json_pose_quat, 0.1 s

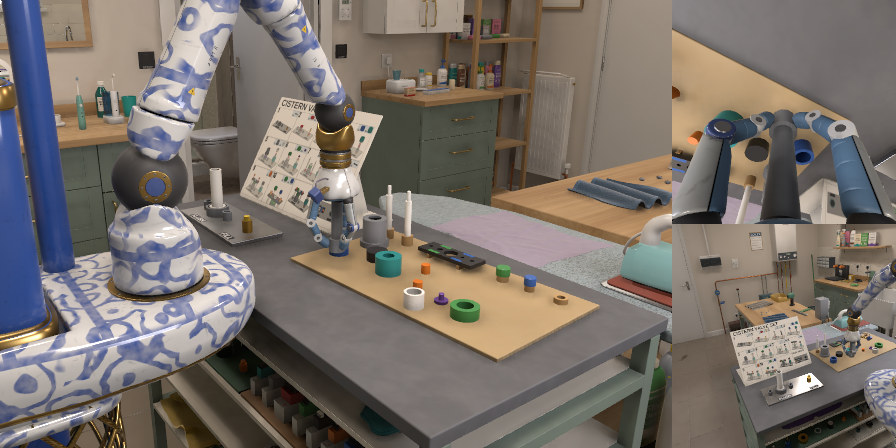R 422 24 74, 1 0 -100, -4 100 0, 25, tips 0 -21 146, 16 10 146, -18 10 146. Base. Camera -250 -947 503, 54 78 -32, 82 -57 0
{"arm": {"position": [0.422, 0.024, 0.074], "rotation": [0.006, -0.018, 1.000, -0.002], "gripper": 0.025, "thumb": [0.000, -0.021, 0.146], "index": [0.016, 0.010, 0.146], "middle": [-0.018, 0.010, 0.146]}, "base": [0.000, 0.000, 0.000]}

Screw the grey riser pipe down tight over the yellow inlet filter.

{"arm": {"position": [0.414, 0.079, 0.079], "rotation": [0.006, -0.175, 0.985, -0.001], "gripper": 0.010, "thumb": [0.000, -0.005, 0.139], "index": [-0.003, -0.002, 0.135], "middle": [0.002, -0.001, 0.135]}}
